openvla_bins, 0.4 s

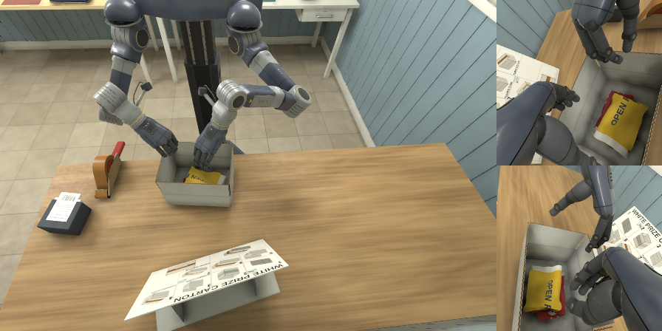R -273 -70 847, 10 44 89, 86 42 -30, 10, tips 15 33 124, 21 57 126, 4 58 125, -13 56 122, -28 59 109. L -135 -50 840, 0 40 92, 67 -68 29, 96, tips 15 9 124, 21 -102 125, 4 -103 126, -12 -104 122, -28 -103 103. Base. Camera 1745, 3 -54 -84

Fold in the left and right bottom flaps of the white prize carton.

111 126 136 115 133 99 0 128 132 128 128 124 128 128 124 128 128 127 128 128 125 128 132 134 131 121 143 160 255 128 128 128 128 126 127 128 128 128 128 128 128 128 128 128 128 128 128
